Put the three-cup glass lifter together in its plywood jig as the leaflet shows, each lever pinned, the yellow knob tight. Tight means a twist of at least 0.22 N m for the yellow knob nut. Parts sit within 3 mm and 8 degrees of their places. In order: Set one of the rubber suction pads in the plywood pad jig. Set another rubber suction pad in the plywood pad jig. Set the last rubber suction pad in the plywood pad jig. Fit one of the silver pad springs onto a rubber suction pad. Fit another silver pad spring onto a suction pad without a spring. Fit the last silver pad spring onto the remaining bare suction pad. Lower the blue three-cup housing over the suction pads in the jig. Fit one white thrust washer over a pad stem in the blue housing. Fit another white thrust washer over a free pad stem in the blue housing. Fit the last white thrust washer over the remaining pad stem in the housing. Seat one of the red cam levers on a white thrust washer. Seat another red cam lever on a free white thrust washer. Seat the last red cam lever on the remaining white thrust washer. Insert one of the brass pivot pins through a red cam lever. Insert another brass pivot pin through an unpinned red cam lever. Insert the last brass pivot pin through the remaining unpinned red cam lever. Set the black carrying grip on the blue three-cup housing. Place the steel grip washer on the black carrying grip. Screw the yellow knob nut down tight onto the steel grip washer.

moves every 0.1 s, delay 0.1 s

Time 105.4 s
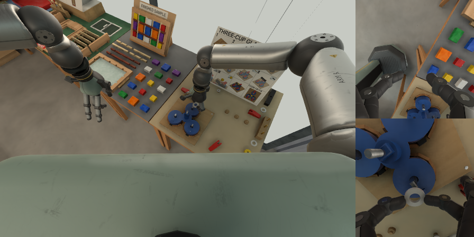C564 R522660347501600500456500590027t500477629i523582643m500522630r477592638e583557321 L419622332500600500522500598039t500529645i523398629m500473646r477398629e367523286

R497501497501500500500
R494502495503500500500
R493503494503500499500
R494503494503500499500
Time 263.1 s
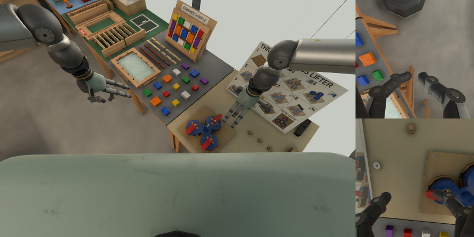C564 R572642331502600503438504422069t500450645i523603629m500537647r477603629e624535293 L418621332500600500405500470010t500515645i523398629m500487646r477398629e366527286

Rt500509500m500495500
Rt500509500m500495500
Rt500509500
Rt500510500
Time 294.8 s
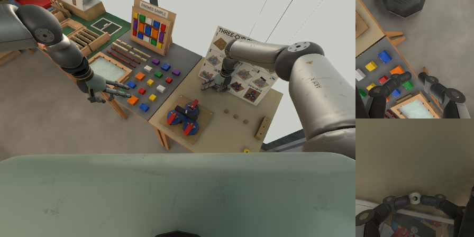C564 R563675384500600500403500525015t500484630i523600632m500516631r477602629e578563322 L418621332500600500405500470010t500515645i523398629m500487646r477398629e366527285

Rt500498498i500498502m500494497r500494505
Rt500502498i500496503m500494498r500494505
Rt500503499i500495504r500494505
Ri500495503r500494505
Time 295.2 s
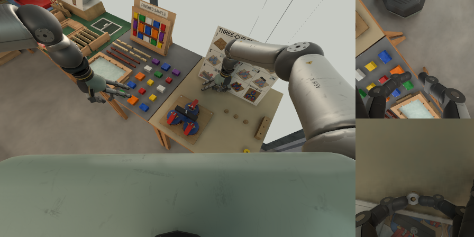C564 R563676384500600500403500525015t500481628i523596635m500513630r477597634e577563322 L418622332500600500405500470010t500515645i523398629m500487646r477398629e366527285

Ri500495504r500493505
Ri500495503m500495498r500496503
Ri500495503
Ri500499500r500498501
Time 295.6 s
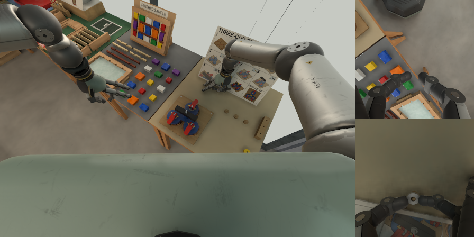C564 R563676384500600500403500525014t500481629i523590639m500513630r477591638e577563322 L418621332500600500405500470010t500515645i523398629m500487646r477398629e366527285

R501497499r500499500
R501495499
R500493498r500497502
R499490497r500494503
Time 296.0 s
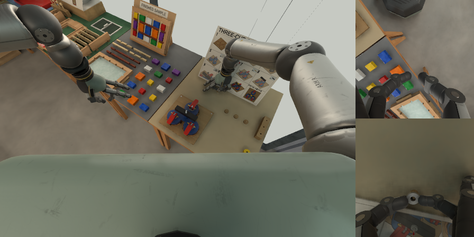C564 R563674384500600500403500525014t500481629i523587641m500513630r477590639e578562322 L418621332500600500405500470010t500515645i523398629m500487646r477398629e366527285

R492485491500498500500
R483481482500495501500e514483499
R475476475500493500500r500498501e514478498
R470473470500491500500e511478499
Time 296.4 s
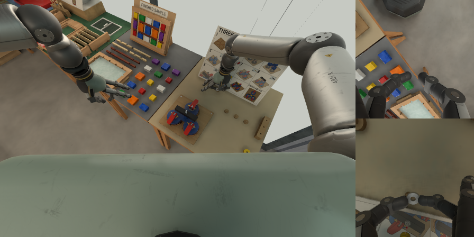C564 R557668379500600500402500520014t500481629i523587641m500513630r477584642e583556321 L418621332500600500405500470010t500515645i523398629m500487646r477398629e366527285

R466471468500490500500
R467472468500491500500
R465473468500491500500
R464475467499490500500
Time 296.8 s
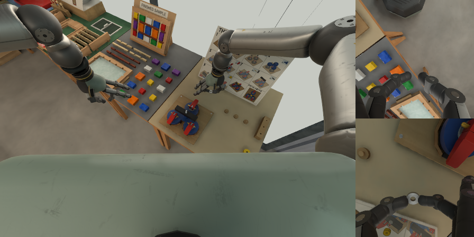C564 R542656366500600501400500507014t500481629i523587641m500513630r477583643e588547320 L418621332500600500405500470010t500515645i523398629m500487646r477398629e366527286

R463480466499489500500
R463485465500490500500e486491505
R461488464500490500500e481491507
R461490464499489500500
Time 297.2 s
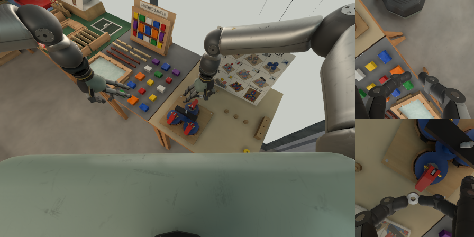C564 R525648351500600501400500491014t500481629i523587641m500513630r477583643e585542321 L418622332500600500405500470010t500515645i523398629m500487646r477398629e366528286

R462492465499489500500
R466494468500490500500
R475500476500493500500
R487508486499496500500
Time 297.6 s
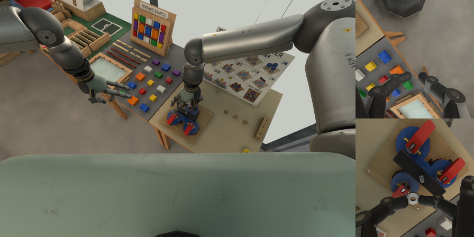C564 R510646337500600501403500475014t500481629i523587641m500513630r477583643e576542324 L418623332500600500405500470010t500515645i523398629m500487646r477398629e367528286

R495508494
hold
hold
hold
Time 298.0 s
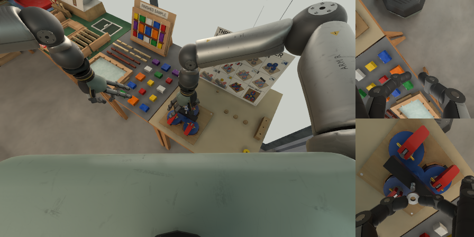C564 R507648335500600500404500473014t500481629i523587641m500513630r477583643e572544325 L419623332500600500405500470010t500515645i523398629m500487646r477398629e367528286

R502502494
R502505491500500499500
R502504493
hold
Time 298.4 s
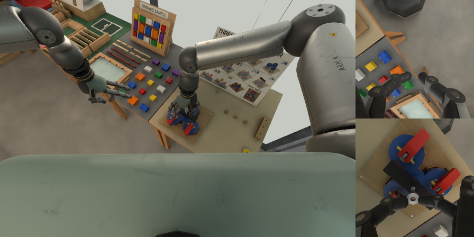C564 R507650333501600500404501474014t500481629i523587641m500513630r477583643e572544325 L418623332500600500405500470010t500515645i523398629m500487646r477398629e367528286

hold
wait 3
R501500499501500500500
R501501499
R501503498
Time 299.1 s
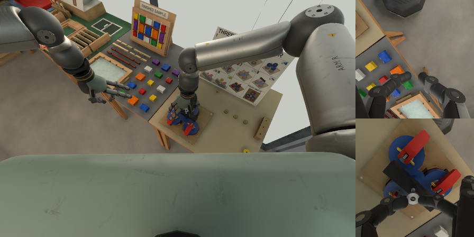C564 R507650332501600500404501473014t500481629i523587641m500513630r477583643e572545325 L418623332500600500405500470010t500515645i523398629m500487646r477398629e367528286

R501504499
R501505499
R501505499
R501505499
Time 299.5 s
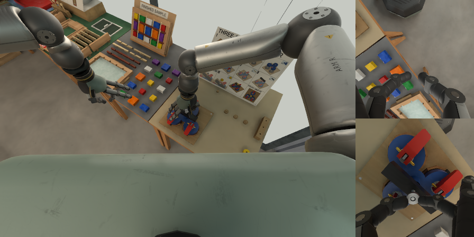C564 R508652332501600500404501473014t500481629i523587641m500513630r477583643e571546325 L418623332500600500405500470010t500515645i523398629m500487646r477398629e367528286

R501504499500500500500
R501504499
R501504499
R501505499
